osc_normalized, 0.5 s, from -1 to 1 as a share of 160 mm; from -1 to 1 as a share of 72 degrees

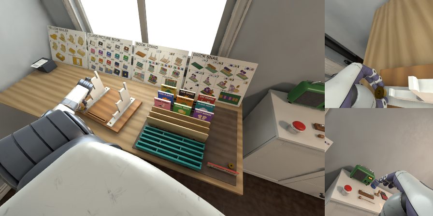R 502 -405 377, 53 0 -85, 85 0 53, 96, tips 15 -12 123, 21 106 124, 4 106 125, -13 107 122, -28 104 102. L 227 794 49, -1 0 -100, 66 -75 0, 20, tips 17 -29 124, 23 -64 124, 6 -64 125, -10 -40 62, -21 -39 57. Base. Head 37 52. Camera 111 45 749, 49 36 -79, 60 -80 0

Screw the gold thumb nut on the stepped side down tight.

[0.000, 0.000, 0.000, 0.000, 0.000, 0.000, -1.00, 0.000, 0.000, 0.000, 0.000, 0.000, 0.000, 0.000, 0.000, 0.000, 0.000, 0.000, 0.000, 0.000, 0.000, 0.000, 0.002, -0.004, -0.001, -0.005, -0.003, -0.769, 0.90, -0.007, -0.002, -0.001, 0.000, 0.000, 0.000, 0.000, 0.000, 0.000, 0.000, -0.003, -0.025, 0.002, -0.006, -0.025, 0.000, 0.000, 0.000, 0.000, 0.000]
